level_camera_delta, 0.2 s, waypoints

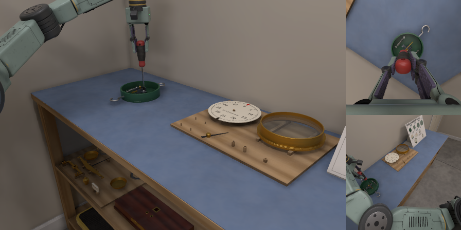R -130 238 1133, 0 100 0, -100 0 10, 31. Base. Camera 444, -1 42 91, 100 3 0

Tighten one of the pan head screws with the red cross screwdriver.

R499502500501581500491 B500500500
